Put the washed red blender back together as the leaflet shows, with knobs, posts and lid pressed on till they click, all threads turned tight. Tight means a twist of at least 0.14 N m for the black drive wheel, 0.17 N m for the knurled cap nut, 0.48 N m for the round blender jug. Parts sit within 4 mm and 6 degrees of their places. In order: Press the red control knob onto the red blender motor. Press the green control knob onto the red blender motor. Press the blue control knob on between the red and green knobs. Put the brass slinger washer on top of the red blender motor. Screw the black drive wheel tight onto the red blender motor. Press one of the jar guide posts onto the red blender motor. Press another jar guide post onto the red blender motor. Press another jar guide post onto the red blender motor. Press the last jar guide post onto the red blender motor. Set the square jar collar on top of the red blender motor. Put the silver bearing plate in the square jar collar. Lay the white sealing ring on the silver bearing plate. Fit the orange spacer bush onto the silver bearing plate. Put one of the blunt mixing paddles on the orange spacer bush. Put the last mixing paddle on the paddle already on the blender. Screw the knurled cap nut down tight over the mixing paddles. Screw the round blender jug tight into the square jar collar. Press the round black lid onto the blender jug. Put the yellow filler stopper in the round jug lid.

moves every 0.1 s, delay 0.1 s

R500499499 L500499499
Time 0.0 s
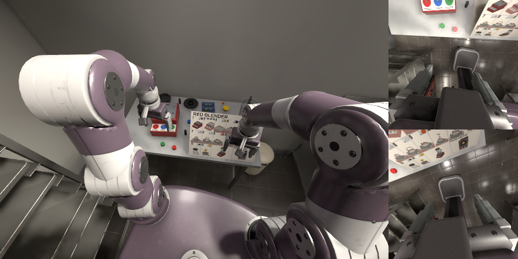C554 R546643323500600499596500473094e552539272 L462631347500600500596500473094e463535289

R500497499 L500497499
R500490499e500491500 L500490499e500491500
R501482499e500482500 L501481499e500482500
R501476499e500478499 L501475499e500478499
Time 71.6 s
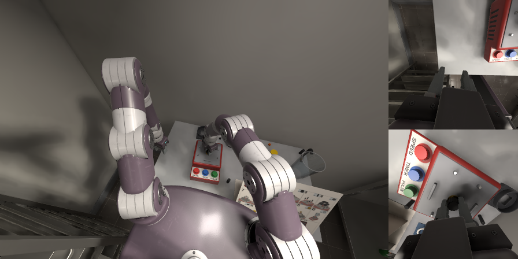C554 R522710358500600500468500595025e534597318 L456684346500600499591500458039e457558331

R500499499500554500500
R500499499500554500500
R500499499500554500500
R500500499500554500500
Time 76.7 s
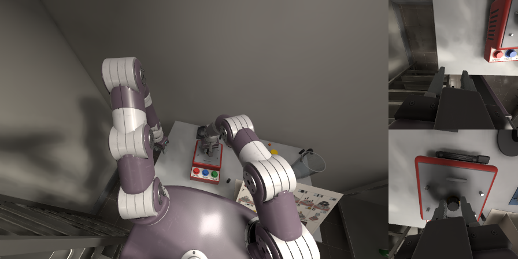C554 R523710358500600500599500514026e534597318 L456684346500600499591499458039e457558331

hold
R501500499500502500500
R501500499500518500500
R501500499500540500500
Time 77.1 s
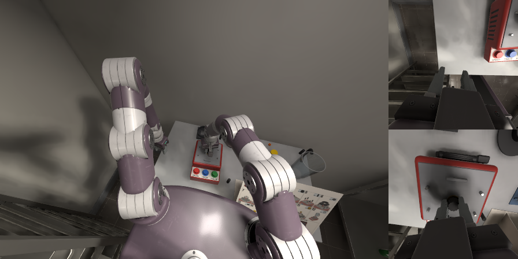C554 R522710358500600499600500503026e534598318 L456684346500600499591499458039e457558331

R501500499500551500500
R501500499500553500500
R501500499500554500500
R501500499500554500500
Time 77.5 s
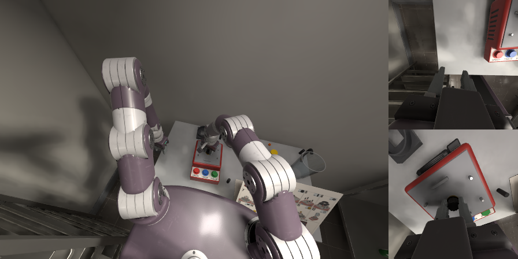C554 R522710358500600499572499431026e534598318 L456684346500600499591499458039e457558331

R501500499500554500500
R500500499500553500500
R500500499500545500500
R500500499500533500500
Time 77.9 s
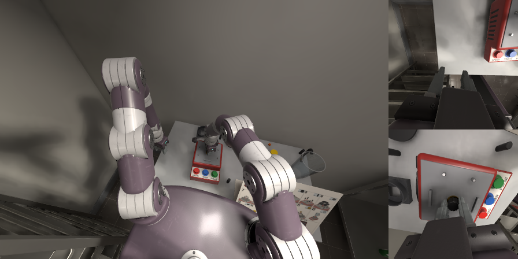C554 R522711358500600499505499400026e534598318 L456684346500600499591500458039e457558331

R500500499500519500500
R501500499500508500500
hold
hold
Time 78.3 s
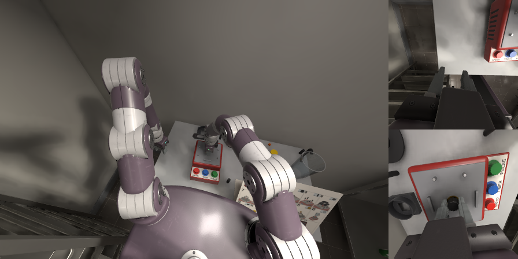C554 R522711358500600499488499401026e534598318 L456684346500600499591499458039e457558331

R500500499500500500510
R500500499500500500509
hold
hold
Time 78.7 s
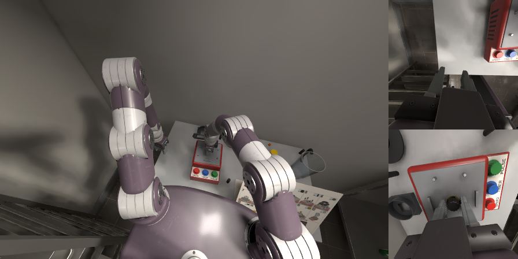C554 R522711358500600499487499401035e534598318 L456684346500600499591499458039e457558331

R501498498 L500499499
R502490497 L492499505
R504480495501500500507 L482499512500499500500
R512476486500500499500 L471499521
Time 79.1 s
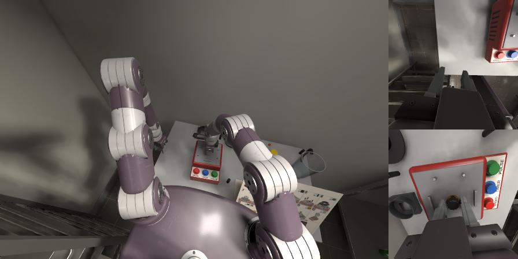C554 R523707357500600500487500401042e535594317 L452684349500600499591499459039e454559331

R522477474500500498500 L464499526500498500500
R530486463500500497500 L468498523
R536497455499500497500 L479498515501499501500
R539507453499500497500 L490498507
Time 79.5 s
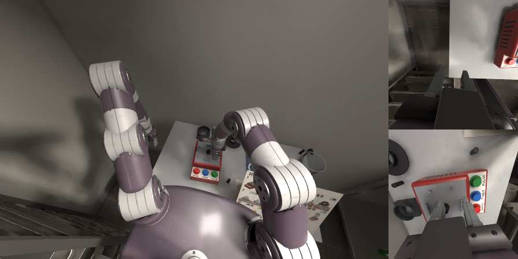C554 R535701343503600500487500401042e541582311 L439684358501600499592499461039e447562332

R538514454499500497500 L497498502
R534525458499500496500
R529536464499500496500
R520541474499500497500
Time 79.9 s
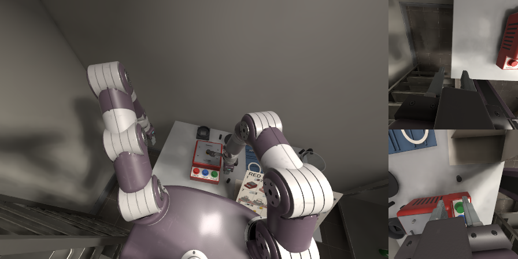C554 R549712326508600499487500401042e547587309 L438683359500600500592499461039e446562332

R512542484499500497500
R507534491
R503522496
R501511499501500499500 L501499499
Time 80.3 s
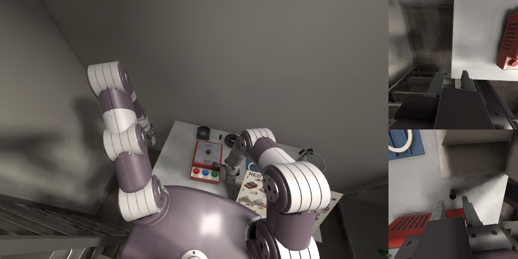C554 R553726321511599497487499401042e548602307 L438684359500600500592500461039e446562332

hold
hold
hold
R502506499
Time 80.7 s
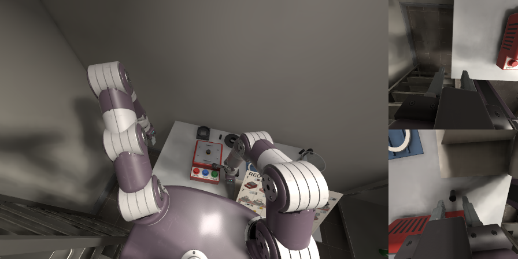C554 R553727322512599498487500401042e548603307 L438684360500600500592500461039e446562332

R503514498
R503517498
R503517499
R503515498
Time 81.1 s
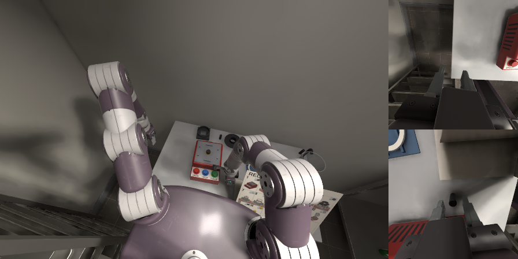C554 R554735321512599498487499401042e549610307 L438684360500600500592500461039e446562332

R503512498
R502507498
hold
hold
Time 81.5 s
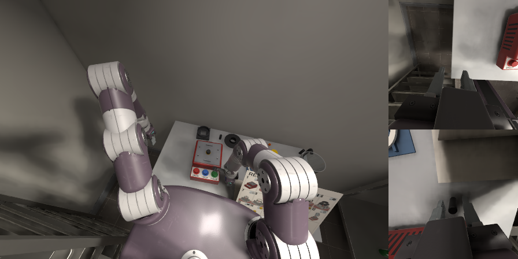C554 R555738321512599498487499401042e549613307 L438684359500600500592500461039e446562332

hold
R500499500
R500498501501499500460
R501499500500499500460
R501499499500500500460
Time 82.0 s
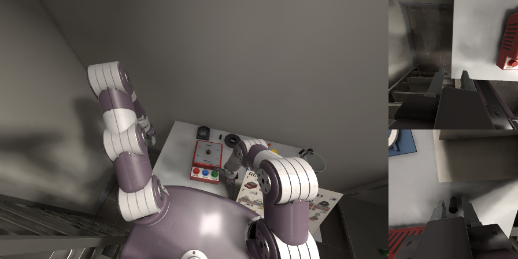C554 R555738322512599498488500401017e549613307 L438684360500600500592500461039e446562332

hold
R500498499
R500488499500497500500
R499475500500493500500
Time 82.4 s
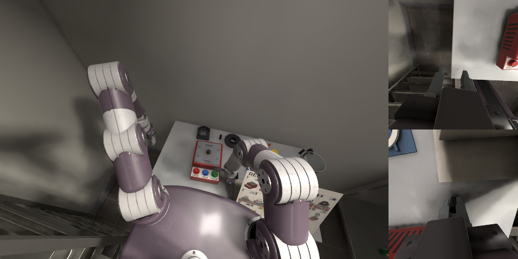C554 R554736322512599499489500401016e549611306 L438684359500600500592500461039e446562332

R493461500500486500500
R485452499500479500500
R472453499499473500500
R459459501499470500500e469460501 Le500500500
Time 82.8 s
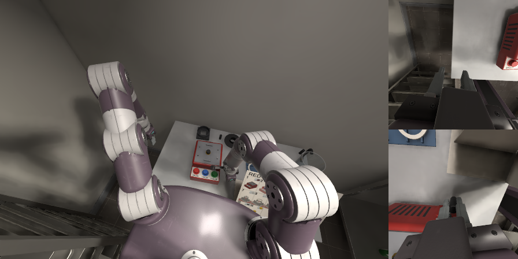C554 R547717322512599503519501402016e544593303 L438684360500600500592500461039e446562332

R450470504499467500500
R446479508499466501500
R447482518499465501500
R452481529500465501500
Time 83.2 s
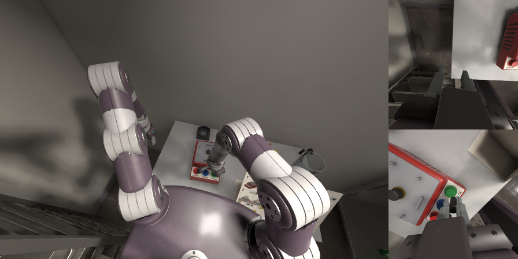C554 R525706327510599508564500423016e528583305 L438684360500600500592500461039e446562333

R461482539500466500500
R470484546500467500500
R476489545501470501500
R480495540501473501500
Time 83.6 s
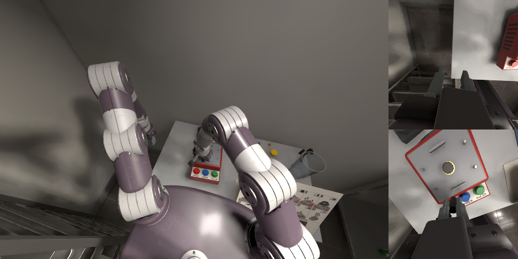C554 R511700346505599510592500462016e523581311 L438684359500600500592500461039e446562332

R487503526501480500500
R494509512501487500500
R499507503501493500500
hold
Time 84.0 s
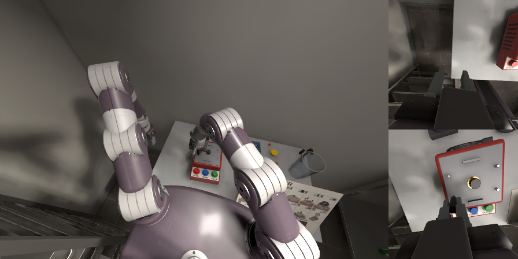C554 R507702353502599512598500483016e522586313 L438684359500600500592500461039e446562332

hold
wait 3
R500500499
R500501498
R500502498
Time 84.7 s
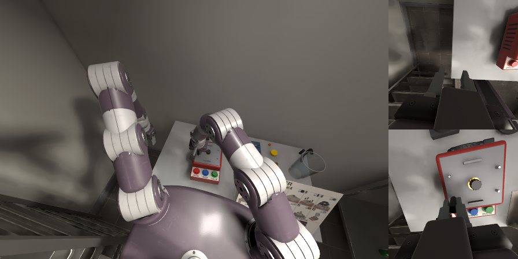C554 R506703353502599512599500483016e522587313 L438684359500600500592500461039e446562332

R501502498
R501502498
R501504499
R500505499
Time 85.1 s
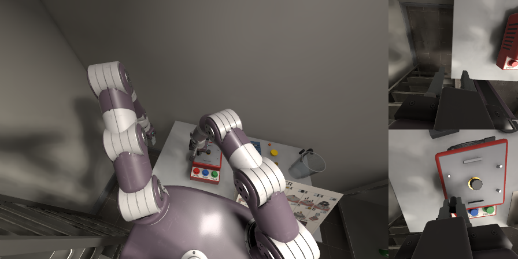C554 R507704353502599512599500483016e522588314 L438684359500600500592500461039e446562332

R500504499
R501504498
R500505499
R500505499
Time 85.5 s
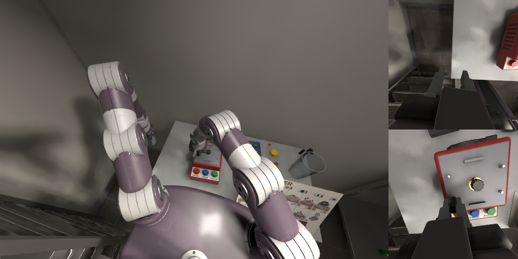C554 R506707353502599512599500483016e521590314 L438684359500600500592500461039e446562332

R500504499
R500505499
R500508499
R500510499
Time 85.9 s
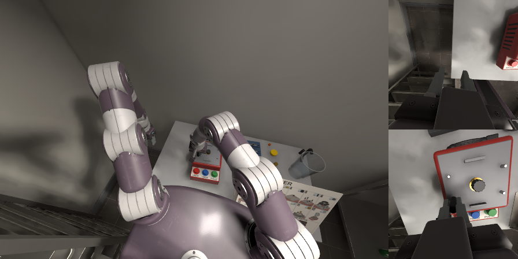C554 R506708354503599512599500483016e521591315 L438684360500600500592500461039e446562333

R501512498
R501515498
R500516499
R500500500
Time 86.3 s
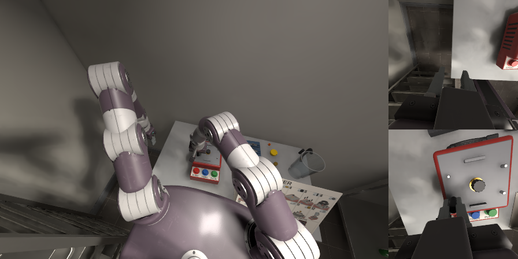C554 R506708354503599512598500483017e521592316 L438684360500600500592500461039e446563334

R500500499
hold
hold
hold
